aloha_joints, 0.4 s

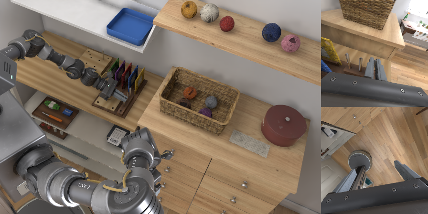R joints -13 127 16 140 -61 22 156, 328 -413 338, 0 0 -100, 0 -100 0, 110. L joints 69 32 -111 81 6 4 -106, 641 70 97, 45 -78 -44, -87 -50 0, 7. Torso joints 854. Base. Camera -32 -734 1415, 47 39 -79, 72 -68 9
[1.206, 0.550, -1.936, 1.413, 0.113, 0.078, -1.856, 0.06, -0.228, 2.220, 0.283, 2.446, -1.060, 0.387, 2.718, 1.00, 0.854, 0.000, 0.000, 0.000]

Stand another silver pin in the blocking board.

[1.287, 0.659, -1.921, 1.549, 0.061, 0.028, -1.819, 0.00, -0.228, 2.222, 0.285, 2.448, -1.059, 0.388, 2.722, 1.00, 0.853, 0.000, 0.000, 0.000]
